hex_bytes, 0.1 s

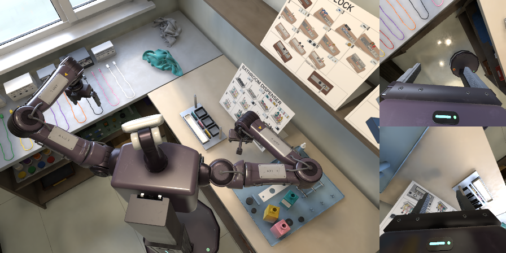R 170 1221 644, 0 97 24, -99 -3 12, 68. L -563 1037 778, 0 100 0, 99 0 -13, 110. Base. Camera 2190, -5 86 52, 100 6 0

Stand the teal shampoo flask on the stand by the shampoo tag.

88875E7D880E82586661F800800800800800800000800800800
